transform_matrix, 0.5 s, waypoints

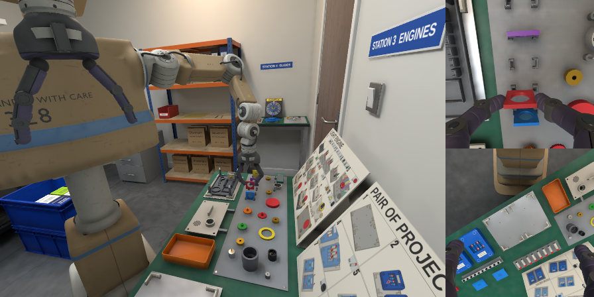R 284 10 1228, 0 0 -100, 0 100 0, 126, tips 0 -74 146, 0 74 147. L 148 547 840, 1 0 -100, 85 53 1, 31, tips 0 24 145, 0 -23 146. Base. Camera 674 -28 1287, -72 60 -34, 66 75 -7
right matrix: -1.000 0.000 -0.003 0.284 0.000 1.000 -0.003 0.010 0.003 -0.003 -1.000 1.228; gripper: 0.126; thumb: 0.000 -0.074 0.146; index: 0.000 0.074 0.147
left matrix: -0.535 0.845 0.007 0.148 0.845 0.535 0.003 0.547 -0.001 0.007 -1.000 0.840; gripper: 0.031; thumb: 0.000 0.024 0.145; index: 0.000 -0.023 0.146
base: 0.000 0.000 0.000

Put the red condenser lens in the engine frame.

right matrix: -1.000 -0.001 -0.001 0.284 -0.001 1.000 -0.001 0.010 0.001 -0.001 -1.000 1.228
left matrix: -0.537 0.844 0.007 0.047 0.844 0.537 0.004 0.550 0.000 0.008 -1.000 0.849; gripper: 0.016; thumb: 0.000 0.014 0.142; index: 0.000 -0.007 0.141
